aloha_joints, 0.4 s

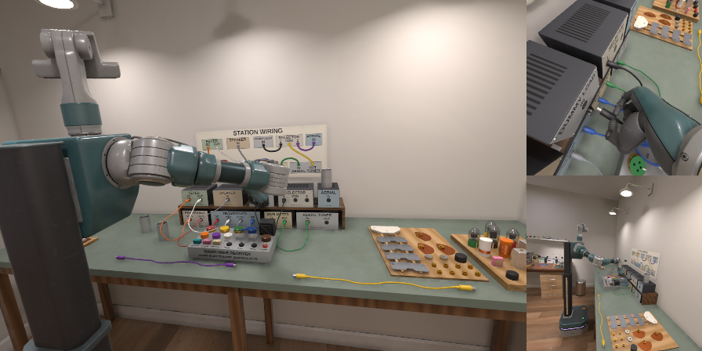R joints 64 50 -72 90 46 -85 141, 630 -278 138, 40 30 -87, 0 -94 -33, 2, tips 19 34 106, 19 57 108, 7 45 62, -10 44 55, -22 42 51. Torso joints 773. Base. Camera -465 -539 529, 96 20 -21, 19 -98 -6
[1.121, 0.873, -1.262, 1.573, 0.811, -1.487, 2.464, 0.02, 0.019, 0.034, 0.106, 0.019, 0.057, 0.108, 0.007, 0.045, 0.062, -0.010, 0.044, 0.055, -0.022, 0.042, 0.051, 0.773, 0.000, 0.000, 0.000]

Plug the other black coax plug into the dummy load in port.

[1.128, 0.883, -1.261, 1.541, 0.839, -1.415, 2.296, 0.00, 0.020, 0.045, 0.100, 0.020, 0.045, 0.101, 0.007, 0.045, 0.061, -0.010, 0.044, 0.055, -0.022, 0.042, 0.051, 0.773, 0.000, 0.000, 0.000]
